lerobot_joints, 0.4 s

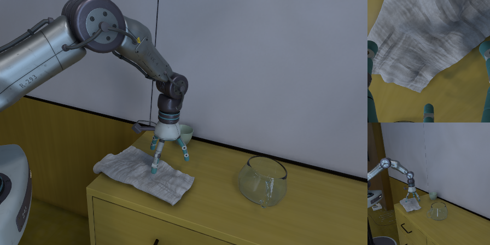R joints -12 46 85 49 -29, 482 87 813, 1 0 -100, 76 65 1, 119, tips 0 -69 124, 59 34 123, -59 34 124. Torso joints 531. Camera 229 -391 1180, 49 77 -41, 87 -48 13
{"j1.pos": -11.5, "j2.pos": 46.1, "j3.pos": 84.6, "j4.pos": 48.8, "j5.pos": -28.7, "grip.pos": 100, "thumb_x.pos": 0.0, "thumb_y.pos": -68.6, "thumb_z.pos": 123.5, "index_x.pos": 59.0, "index_y.pos": 34.1, "index_z.pos": 123.0, "middle_x.pos": -59.2, "middle_y.pos": 34.2, "middle_z.pos": 123.7, "t1.pos": 530.6}

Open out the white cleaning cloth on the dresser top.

{"j1.pos": -13.7, "j2.pos": 45.7, "j3.pos": 85.7, "j4.pos": 48.3, "j5.pos": -18.8, "grip.pos": 100, "thumb_x.pos": 0.0, "thumb_y.pos": -69.5, "thumb_z.pos": 122.9, "index_x.pos": 58.5, "index_y.pos": 33.9, "index_z.pos": 123.6, "middle_x.pos": -59.3, "middle_y.pos": 34.7, "middle_z.pos": 123.6, "t1.pos": 530.6}
